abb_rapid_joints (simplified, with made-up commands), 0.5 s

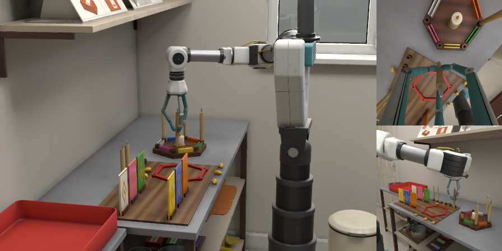R joints 62 62 -61 95 -103 93 24, 515 -332 144, 1 0 -100, -100 -9 -1, 11, tips 0 -12 199, 11 5 200, -10 6 200. Torso joints 361. Base. Camera -194 1854 793, 28 -92 -27, -96 -29 -1
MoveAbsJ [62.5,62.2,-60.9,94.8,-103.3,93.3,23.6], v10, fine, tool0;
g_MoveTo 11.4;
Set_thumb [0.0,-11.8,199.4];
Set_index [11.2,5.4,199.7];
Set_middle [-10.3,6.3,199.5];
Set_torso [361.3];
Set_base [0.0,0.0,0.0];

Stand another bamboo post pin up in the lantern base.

MoveAbsJ [55.6,76.2,-59.9,95.3,-99.0,85.3,12.1], v300, fine, tool0;
g_MoveTo 0.0;
Set_thumb [0.0,-3.2,196.5];
Set_index [3.5,-0.5,196.7];
Set_middle [-2.4,-0.7,195.9];
Set_base [0.0,-0.1,0.0];
